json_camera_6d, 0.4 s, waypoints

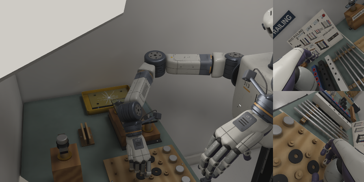R 22 292 1012, -1 86 50, 31 48 -82, 31, tips 16 15 107, 16 79 108, 6 44 74, -10 40 67, -21 39 60. L 207 163 637, 0 86 50, 96 -14 26, 96, tips 15 12 123, 21 -106 124, 4 -106 125, -13 -107 122, -28 -104 102. Base. Camera 1596, 0 -87 -50
{"right": {"position": [0.022, 0.292, 1.012], "rotation": [0.950, -0.150, 0.273, 0.312, 0.480, -0.820], "gripper": 0.031, "thumb": [0.016, 0.015, 0.107], "index": [0.016, 0.079, 0.108], "middle": [0.006, 0.044, 0.074], "ring": [-0.010, 0.040, 0.067], "little": [-0.021, 0.039, 0.060]}, "left": {"position": [0.207, 0.163, 0.637], "rotation": [-0.295, -0.481, 0.826, 0.955, -0.144, 0.258], "gripper": 0.096, "thumb": [0.015, 0.012, 0.123], "index": [0.021, -0.106, 0.124], "middle": [0.004, -0.106, 0.125], "ring": [-0.013, -0.107, 0.122], "little": [-0.028, -0.104, 0.102]}, "base": [0.000, 0.000, 0.000]}

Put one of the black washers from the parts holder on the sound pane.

{"right": {"position": [0.019, 0.321, 1.028], "rotation": [0.950, -0.148, 0.275, 0.312, 0.474, -0.824], "gripper": 0.031, "thumb": [0.016, 0.015, 0.107], "index": [0.015, 0.079, 0.108], "middle": [0.006, 0.044, 0.074], "ring": [-0.010, 0.040, 0.066], "little": [-0.021, 0.039, 0.059]}, "left": {"position": [0.207, 0.164, 0.638], "rotation": [-0.296, -0.481, 0.826, 0.955, -0.144, 0.258], "gripper": 0.096, "thumb": [0.015, 0.012, 0.123], "index": [0.021, -0.106, 0.124], "middle": [0.004, -0.106, 0.125], "ring": [-0.013, -0.107, 0.122], "little": [-0.028, -0.104, 0.102]}, "base": [0.000, 0.000, 0.000]}
